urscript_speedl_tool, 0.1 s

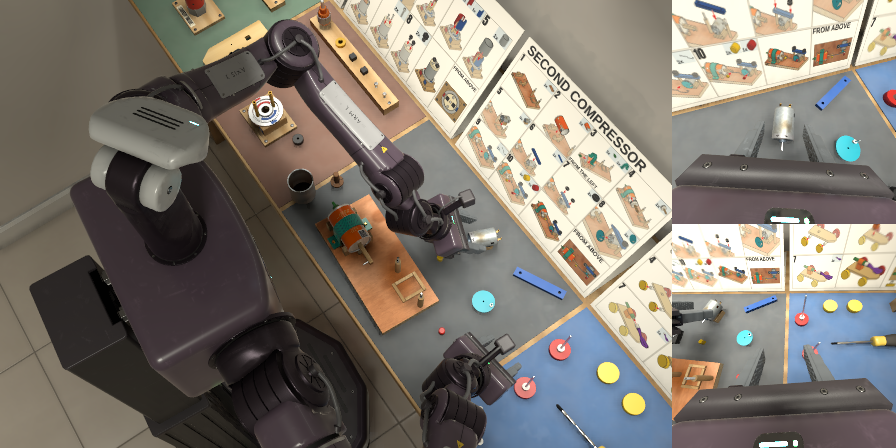R 197 1369 324, 50 77 41, 64 0 -77, 55. L 176 1449 584, 63 76 13, 20 0 -98, 55. Base. Camera 1516, -6 92 39, 100 7 0

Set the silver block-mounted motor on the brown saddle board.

speedl(in_tool([0.000, 0.000, 0.000, 0.00, 0.00, 0.00]), a=5) # right
rq_move(127) # right
speedl(in_tool([-0.017, -0.006, 0.083, 0.00, 0.00, 0.00]), a=5) # left
rq_move(128) # left
set_base([0.000, 0.000, 0.00])
